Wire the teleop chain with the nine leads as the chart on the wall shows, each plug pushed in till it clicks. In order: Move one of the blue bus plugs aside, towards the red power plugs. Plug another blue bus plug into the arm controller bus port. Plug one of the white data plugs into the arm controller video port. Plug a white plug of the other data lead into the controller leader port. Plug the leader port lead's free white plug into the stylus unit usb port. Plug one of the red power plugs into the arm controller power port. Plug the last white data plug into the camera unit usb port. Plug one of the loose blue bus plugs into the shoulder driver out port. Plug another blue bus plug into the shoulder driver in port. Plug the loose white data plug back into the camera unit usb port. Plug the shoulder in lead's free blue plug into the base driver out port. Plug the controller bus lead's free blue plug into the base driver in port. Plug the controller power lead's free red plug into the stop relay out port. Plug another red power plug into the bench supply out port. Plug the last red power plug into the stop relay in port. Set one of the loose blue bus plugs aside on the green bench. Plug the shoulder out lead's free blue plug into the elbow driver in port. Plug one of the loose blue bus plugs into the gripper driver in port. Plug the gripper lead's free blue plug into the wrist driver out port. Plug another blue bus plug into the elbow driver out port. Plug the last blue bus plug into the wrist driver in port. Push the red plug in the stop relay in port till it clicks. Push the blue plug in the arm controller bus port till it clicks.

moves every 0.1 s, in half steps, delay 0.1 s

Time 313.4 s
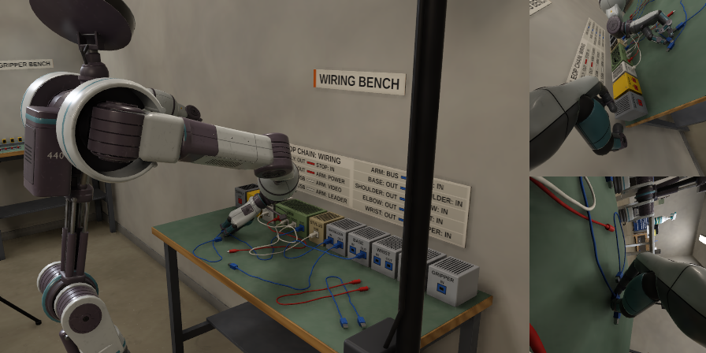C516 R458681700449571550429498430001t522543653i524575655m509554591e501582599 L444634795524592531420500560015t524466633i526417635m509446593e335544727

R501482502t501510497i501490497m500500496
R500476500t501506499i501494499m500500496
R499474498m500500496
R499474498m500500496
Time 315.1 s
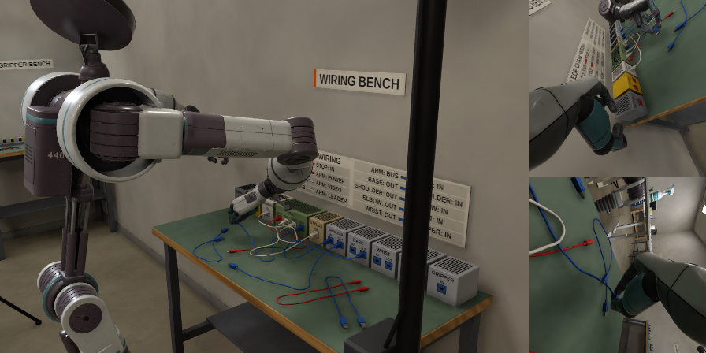C516 R467665693466571562412499453001t522543653i524574655m509555580e519567579 L444634795524592531420500560015t524466633i526417635m509446593e335544727

R551472444501566502500t502511497i502489497
R560478435501566502500t502512496i502487496
R566486426501562502500t502514496i502486495
R573494419501556502500
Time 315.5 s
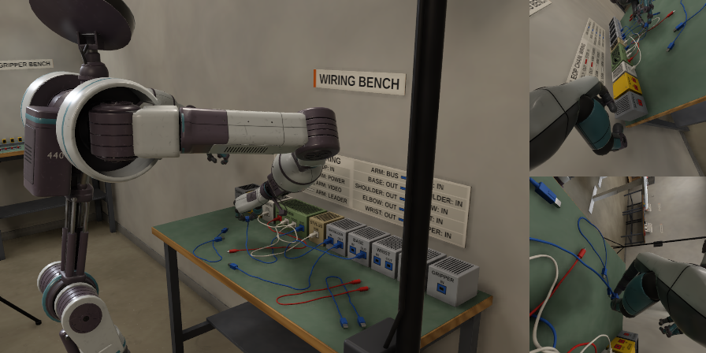C516 R479659682498571570400499498001t522543653i524574655m509555579e530558555 L444634795524592531420500560015t524466633i526417635m509446593e335544727

R574502416501550502500
R574504416500548500500
R574506416500546500500
R572506417500544500500
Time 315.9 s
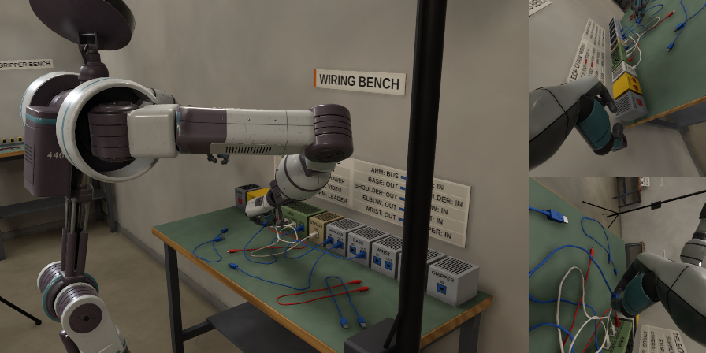C516 R495659665523571566406498535001t522543653i524574655m509555579e534554533 L444634795524592531420500560015t524466633i526417635m509446593e335544727

R573508419502544499500t502512497i502489497
R574506421502544499500t501510497i501490497
R575508418500544500500t502512496i502488496
R576508420500544500500t502513496i502486496
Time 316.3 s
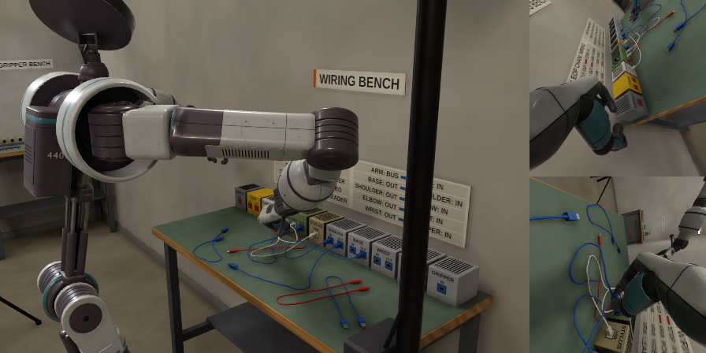C516 R512660648543571556422498562001t522544653i524575655m509555579e534554514 L444634795524592531420500560015t524466633i526417635m509446593e335544727

R577508424500542500500
R585506433499534498500e487502439
R593504444499526498500t502511497i502488496e488496450
R603502464500510500500t502513496i502487495e491496465
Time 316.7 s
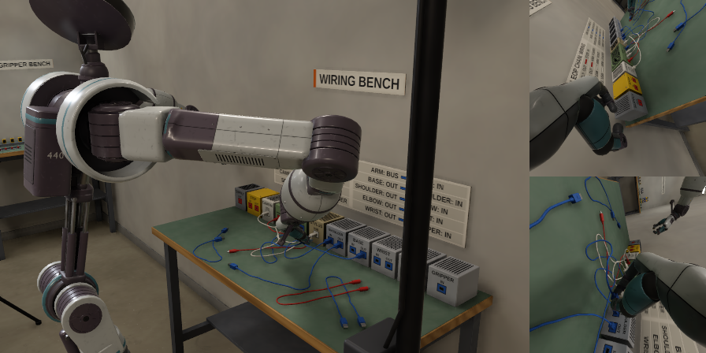C516 R529662632556572541443498582001t522544653i524574655m509555579e531556498 L444634795524592531420500560015t524466633i526417635m509446593e335544727

R607504483500496500500t501508498i501491497e495502482
R598504501500488500500t501507498i500493498e500508500
R581506513499488498500t501509498i501491498
R560506520499492498500t501507498i501492498
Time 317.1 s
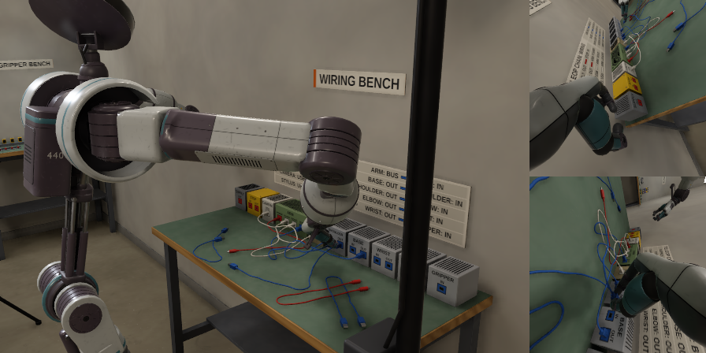C516 R550663628557571541443498582001t522543653i524575655m509555579e530556493 L444634795524592531420500560015t524466633i526417635m509446593e335544727

R540508519500496500500t501506498i501493498
R518504512
R505500504
Rm500500501
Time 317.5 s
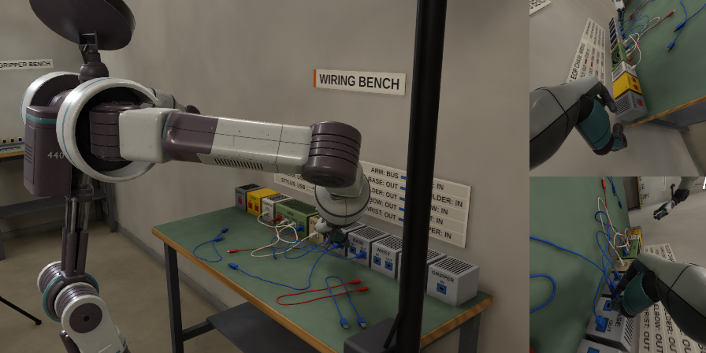C516 R559664632555572543440498580002t522543653i524575655m509555579e531558497 L444635795524592531420500560015t524466633i526417635m509446593e335544727

hold
hold
hold
hold
hold
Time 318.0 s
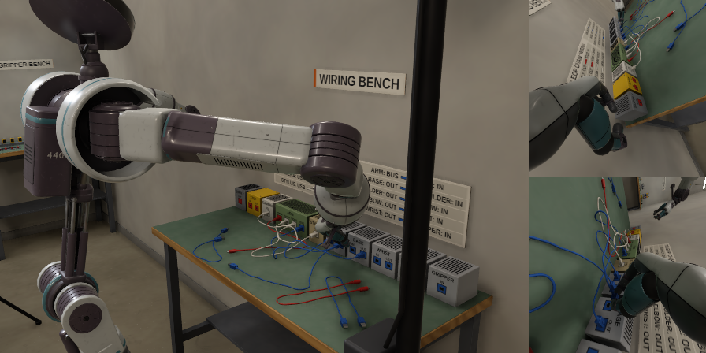C516 R559664632555571543440498580002t522543653i524575655m509555580e531558497 L444634795524592531420500560015t524466633i526417635m509446593e335544727

R500500500
hold
hold
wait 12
R499516503
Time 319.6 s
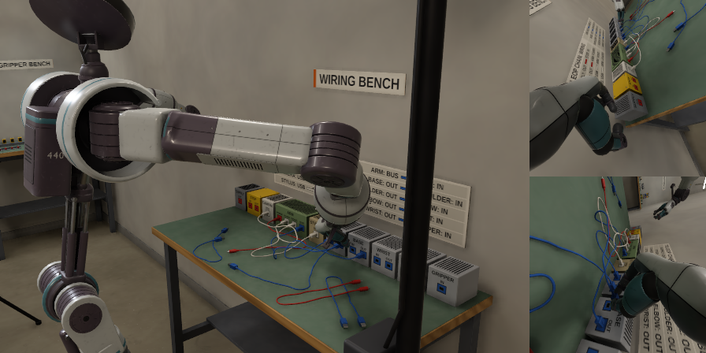C516 R559664632555571543440498580002t522543653i524575655m509555580e531558497 L444634795524592531420500560015t524466633i526417635m509446593e335544727

R499530506499498498500
R499540506
R504534507
R506526508
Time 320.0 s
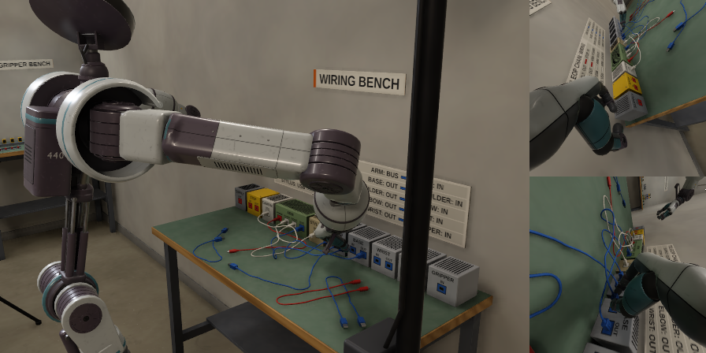C516 R559669633555571543440499580002t522543653i524575655m509555580e531563498 L444634795524592531420500560015t524466633i526417635m509446593e335544727

R507518507
R506506506
R501504502
R501500502
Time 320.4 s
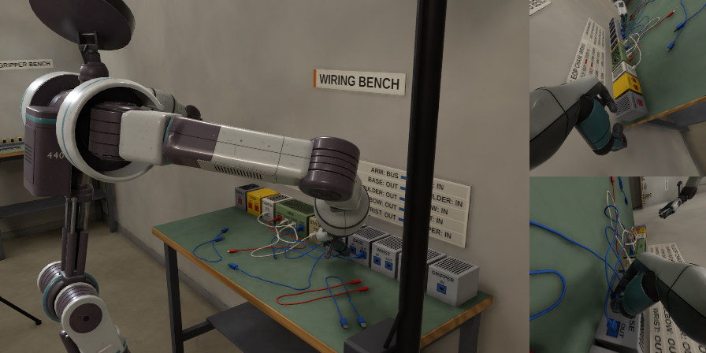C516 R560673634555571543440498580002t522543653i524575655m509555580e531567500 L444634795524592531420500560015t524466633i526417635m509446593e335544727

hold
Rt500506499
hold
hold
hold
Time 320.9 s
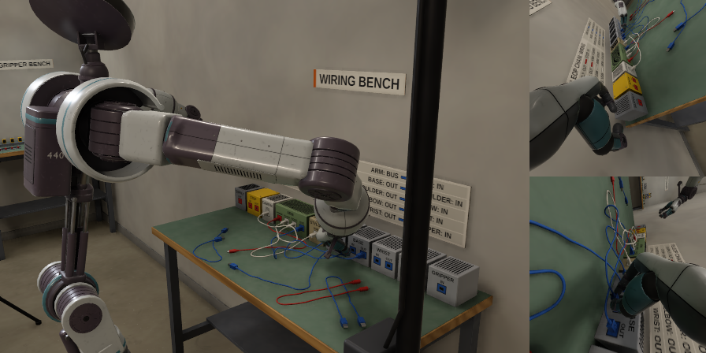C516 R560673635555571543440498580002t522543653i524575655m509555580e531567500 L444634795524592531420500560015t524466633i526417635m509446593e335544727

hold
hold
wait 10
R500500500498500501500
R503498501496500505500
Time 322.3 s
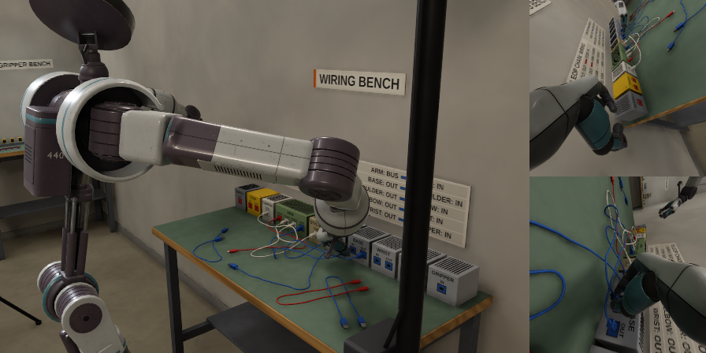C516 R560673634555571543440498580002t522543653i524575655m509555580e531567500 L444634795524592531420500560015t524466633i526417635m509446593e335544727

R507496503496500505500
R507498503
R507500503498500501500
R505500504498500501500
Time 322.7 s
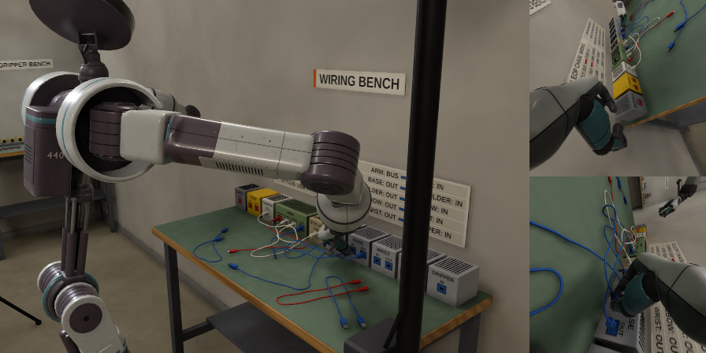C516 R561672635554573542440499580002t522543653i524575655m509555580e531564502 L444634795524592531420500560015t524466633i526417635m509446593e335544727

R506498506
R505500504
R505500504
R505500504
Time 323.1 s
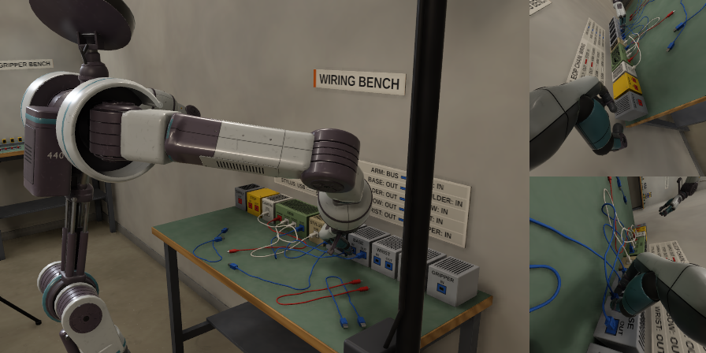C516 R562672636553574541440499580002t522543653i524575655m509555580e532563504 L444634795524592531420500560015t524466633i526417635m509446593e335544727

R505500504
Rt499507498
Rt499508498i501492498
Rt500510497i502490497m500500499
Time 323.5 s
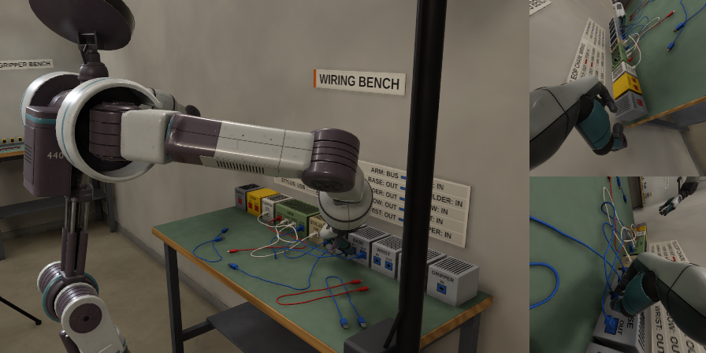C516 R562672636553574541440499580002t522543653i524574655m509555580e532563505 L444634795524592531420500560015t524466633i526417635m509446593e335544727

Rt500511497i502489497
R504502502t501516495i503484495
R505502504t502525490i504476490m500500501
R506502506t502527489i504473489
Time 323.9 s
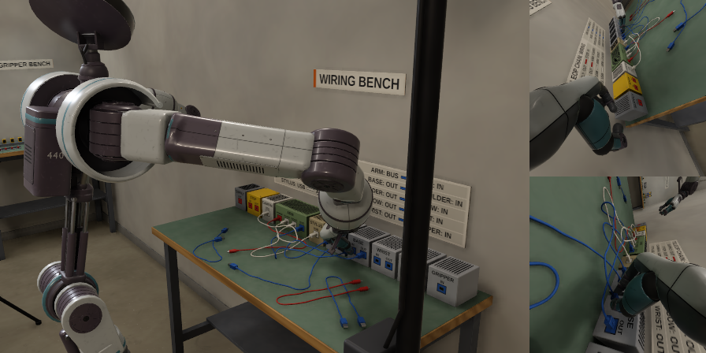C516 R563672636553574541440499580001t522543653i524574655m509555579e532563505 L444634795524592531420500560015t524466633i526417635m509446593e335544727

R509500506t502527489m500501500
R510502508i505473489
R510502508m500500499
R510502508
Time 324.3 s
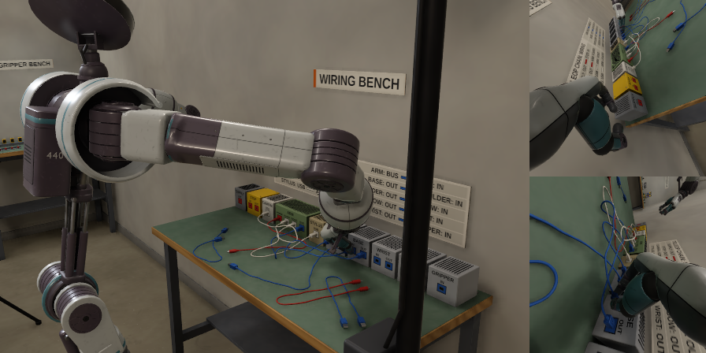C516 R563672637553574541440499580000t522544653i524574655m509556579e532564506 L444634795524592531420500560015t524466633i526417635m509446593e335544727

R513500508
R514500510
R514502510
R517502510
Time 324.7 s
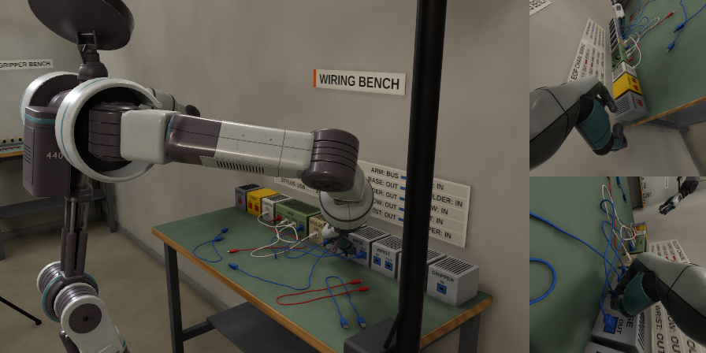C516 R564672637553574541440499580000t523544653i524574655m509556579e532564506 L444634795524592531420500560015t524466633i526417635m509446593e335544727

R518504512
R518504512
R518504512
R518502512
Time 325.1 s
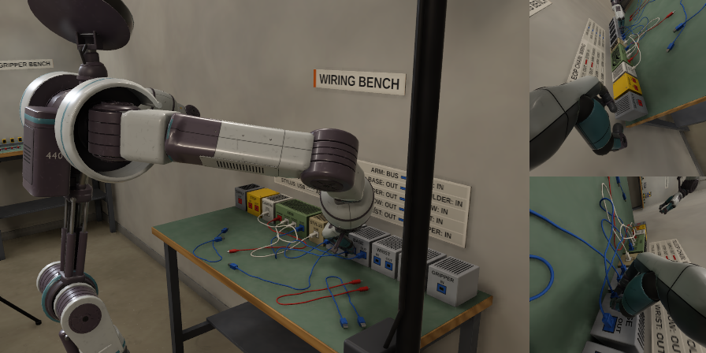C516 R565672638553574541440499580000t524544653i524574655m509556579e532564507 L443634795524592531420500560015t524466633i526417635m509446593e335544727

hold
hold
hold
R509502506
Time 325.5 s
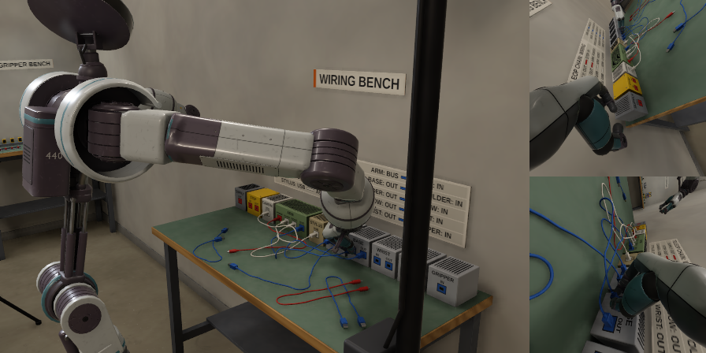C516 R565672638553574541439499580000t524544653i525573655m509556579e532564508 L443634795524592531420500560015t524466633i526417635m509446593e335544727

R504502502
R500502500
R496502498
R496502498
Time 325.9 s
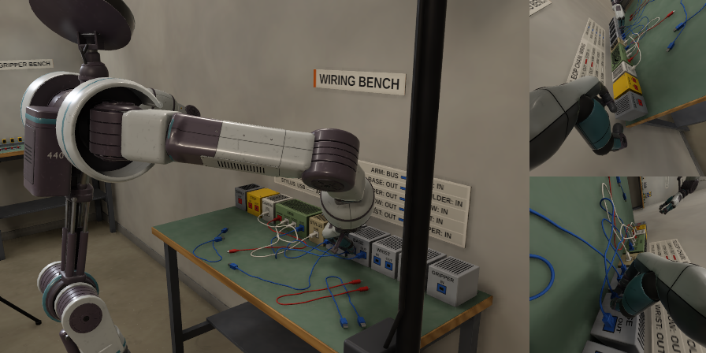C516 R565672638553574541440499580000t523544653i524574655m509556579e532564507 L444634795524592531420500560015t524466633i526417635m509446593e335544727

Rt502524491i504475490
Rt502518495i503482494m500501499
Rt502514496i503486495
Rt502512497i502488497
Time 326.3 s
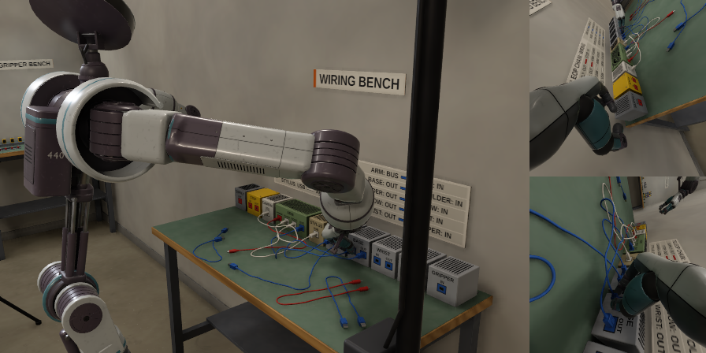C516 R564673637553574541440499580001t522544653i524574655m509556578e532564506 L444634795524592531420500560015t524466633i526417635m509446593e335544727

Rt500504499i500496499m500499500
Rt500500499i499500500m500499501
hold
Rt500500499i500500499
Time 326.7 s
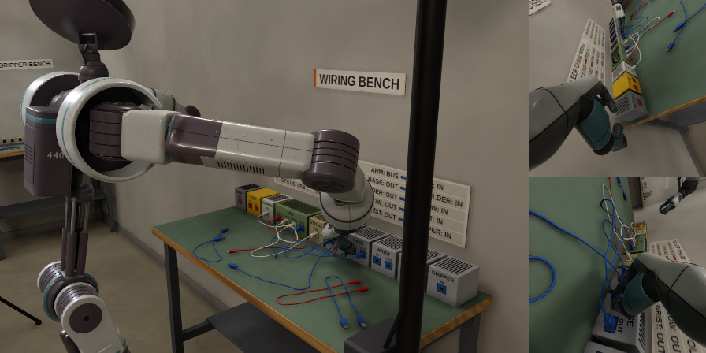C516 R564673637553574541440499580003t521542653i524575655m509556578e532564506 L444634795524592531420500560015t524466633i526417635m509446593e335544727

Rt501500500i500500499
Rt501498500i500503499
Rt500493500i499507500m500499503
Rt500492500i499507500m500500505
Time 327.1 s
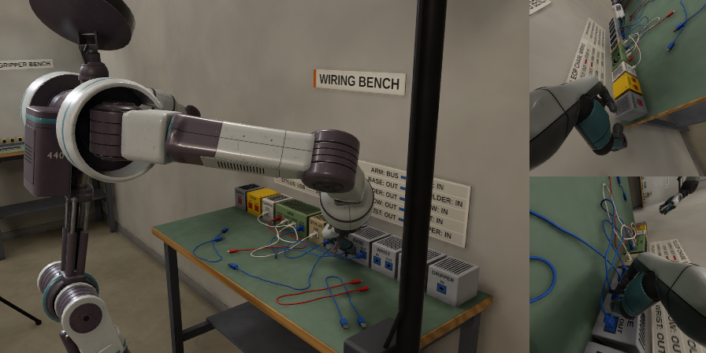C516 R564673637553574541440499580006t522540653i524577654m509556579e532564506 L444634795524592531420500560015t524466633i526417635m509446593e335544727

Rt500494500i500504500m500498509
R497496499t500498500m499499509
R487484492i500499500
R474472484m500501504
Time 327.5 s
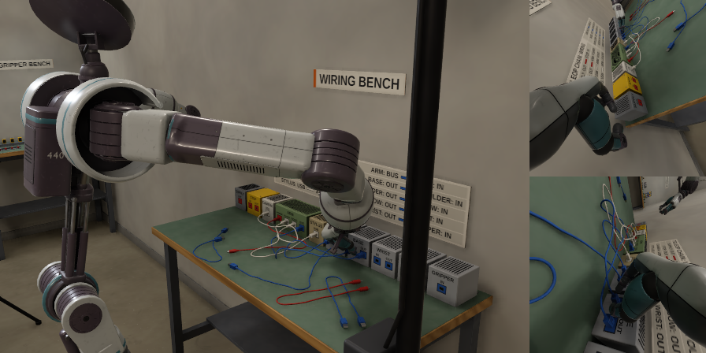C516 R564672637553574541440499580014t522534653i523583654m509554589e532564506 L444634795524592531420500560015t524466633i526417635m509446593e335544727

R460462476499494503500m500500503
R447462475498484504500m500500502
R441468487496470505500
R444480499494460506500m500501501
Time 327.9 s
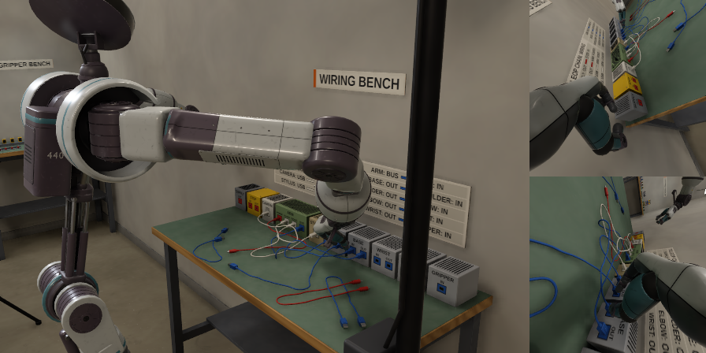C516 R555665633549575545434499575014t522534653i523582655m509554592e532557501 L444634795524592531420500560015t524466633i526417635m509446593e335544727

R465492505496470505500
hold
hold
hold
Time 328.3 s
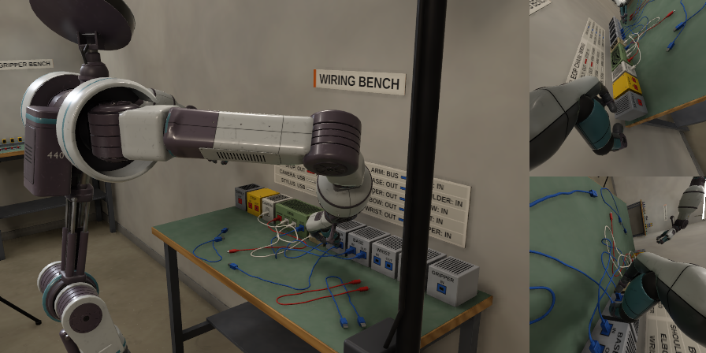C516 R548663633540577550423498564014t522534653i523582655m509555593e532553501 L444635795524592531420500560015t524466633i526417635m509446593e335544727

R500498500
hold
R498500501
R499500503
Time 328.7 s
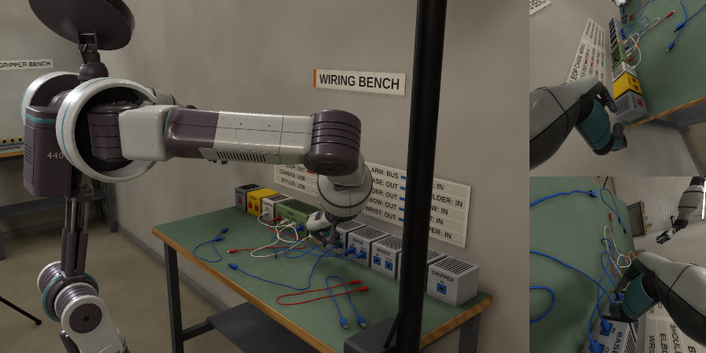C516 R548663633540577550423498564014t522534653i523582655m509555593e532553502 L444634795524592531420500560015t524466633i526417635m509446593e335544727

hold
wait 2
Ri500501500
Rt499495502i499507502
Rt499481503i498522503
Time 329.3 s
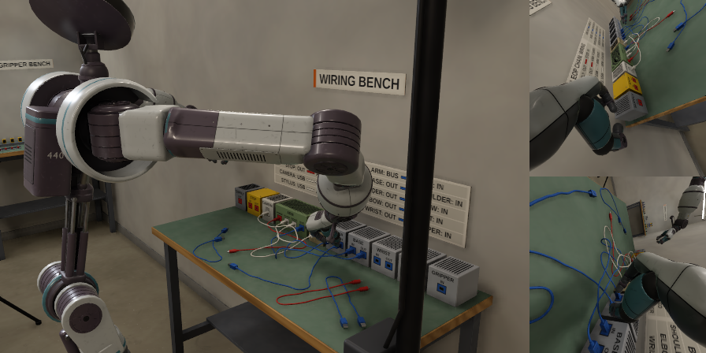C516 R548663634540577550423498564014t522534653i523582655m509555593e532553502 L444634795524592531420500560015t524466633i526417635m509446593e335544727

Rt500468502i499532501
Rt501464498i500533497
Rt501470496i500526495
hold
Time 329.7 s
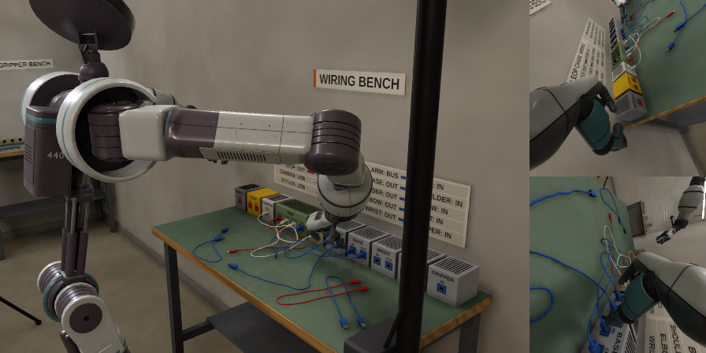C516 R548663634540577550423498564061t521503655i522615656m509555593e532553502 L444634795524592531420500560015t524466633i526417635m509446593e335544727

hold
hold
hold
hold
